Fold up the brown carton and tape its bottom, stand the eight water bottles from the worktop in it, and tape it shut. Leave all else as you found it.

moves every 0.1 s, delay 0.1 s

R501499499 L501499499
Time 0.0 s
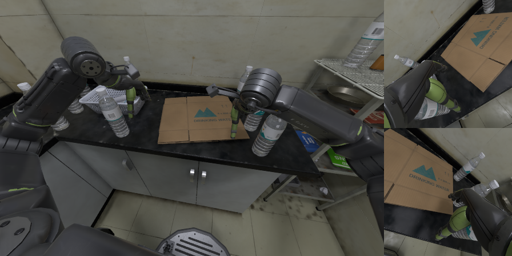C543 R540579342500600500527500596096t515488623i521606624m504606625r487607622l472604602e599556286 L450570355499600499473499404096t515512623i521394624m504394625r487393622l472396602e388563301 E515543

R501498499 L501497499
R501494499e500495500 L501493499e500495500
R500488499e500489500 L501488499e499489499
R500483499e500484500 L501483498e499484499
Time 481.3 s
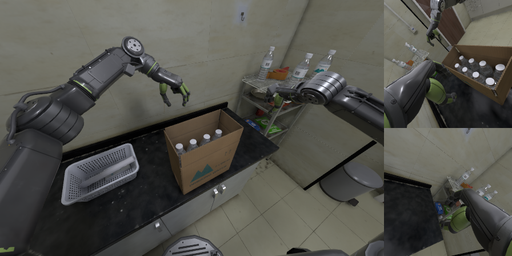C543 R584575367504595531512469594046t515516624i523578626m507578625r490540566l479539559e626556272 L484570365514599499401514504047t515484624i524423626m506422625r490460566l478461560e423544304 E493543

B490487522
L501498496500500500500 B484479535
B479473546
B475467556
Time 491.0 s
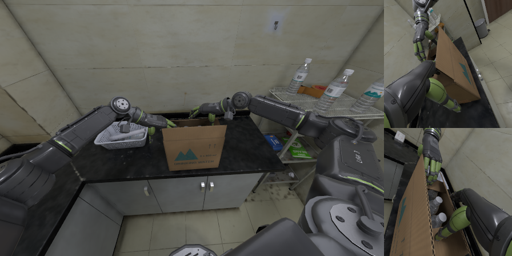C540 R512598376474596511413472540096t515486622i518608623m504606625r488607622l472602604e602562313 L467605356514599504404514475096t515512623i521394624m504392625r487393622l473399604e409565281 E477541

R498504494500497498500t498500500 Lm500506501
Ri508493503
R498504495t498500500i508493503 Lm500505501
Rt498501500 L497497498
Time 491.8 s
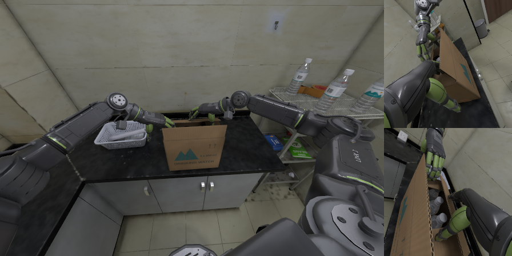C540 R512599375477597510411475539096t514486622i522602625m504606625r488607622l472602604e601561314 L465598355513599504404514475096t515512623i521394624m504398626r487393622l473398604e407560281 E477541

R496508493495490486500i505498501 L494459487500499500500m500496499
R495507495494489482500t499503501i504499500e485500511 L499463484500496500500m500496499e487480492
R497504499494489480500i504500500e469495523 L506473483500491499500e484483491
R499501503495488482500i503501500 L513485482500487499500
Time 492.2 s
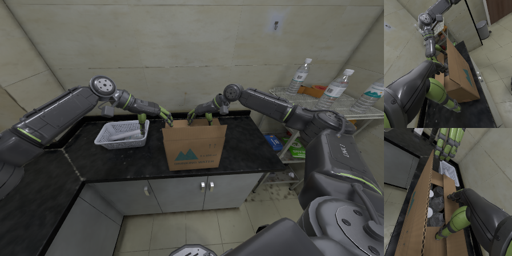C540 R512600375497600501404497528096t514489623i525601626m503607625r488607622l472602604e592560321 L465583350513599505406514468096t515512623i521394624m504394625r487393622l473398604e401552277 E477541

R500501505497486488500t500499500i502503499 L519495482500484499500
R502504506498485493500t501499500i499504499 L523499482501482499500
R502507505499485497500t501499500i496503499 L524500483501482498500
R502509503500488499500t501499500i495502499m501500501 L524500483501482498500
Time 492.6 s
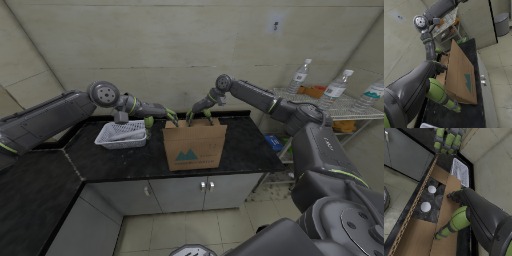C540 R512600378506600500400506508096t515489623i525605625m503606624r488607622l472602603e584560326 L474583343512599510418516446096t515512623i521394624m504394625r487393622l473398604e396548273 E477541

L523501482501481498500
R501508499499497497500m502501502 L524501482500481498500e505475499
R501508498 L524500482500481498500
L523501483500481498500
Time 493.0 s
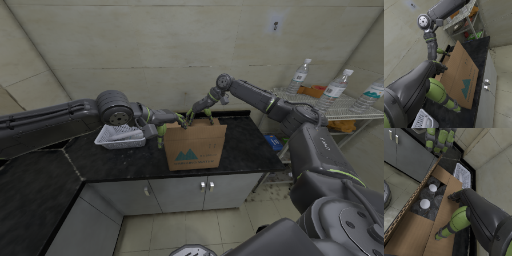C540 R512599379504600501400504502096t515488623i521602625m504606625r488607622l472602603e583560327 L484583336511598514436518425096t515512623i521394624m504394625r487393622l473398604e397537273 E477541

L522501484501482498500
L519506486501484499500
L514512490501488499500
L509520495500492499500
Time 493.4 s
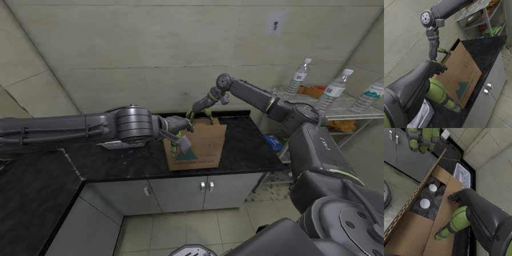C540 R512599379504600501400503502096t515488623i521602625m504606625r488607622l472602603e583560327 L493586331509598518455520413096t515512623i521394624m504394625r487393622l473398604e404536277 E477541

L503526500500496499500
L499524505
L496516510e502508503
L495507514
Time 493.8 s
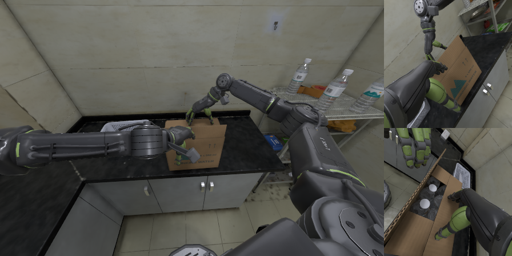C540 R512599379503600501400503502096t515488623i521602625m504605625r488607622l472602603e583560327 L493595333509598518459520411096t515512623i521394624m504394625r487393622l473398604e405542280 E477541

Rm502502501 L494501517
L493499517
L491499518
Rm502502501 L490502519
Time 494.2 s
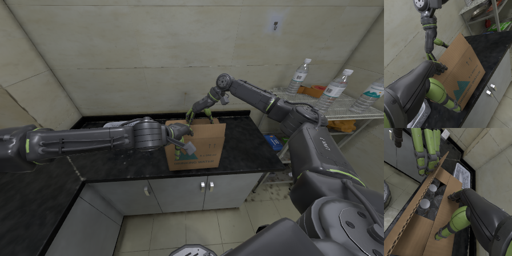C540 R512599380504600501400504503096t515488623i521602625m503607625r488607622l472602603e583560327 L491596340509598518458521412096t515512623i521394624m504394625r491398622l474399604e406543280 E477541

L488506521r497494499
L487510521r496491498l498496498
L486514521m498499500r494489498
Rm504500501 L486517519r493488497
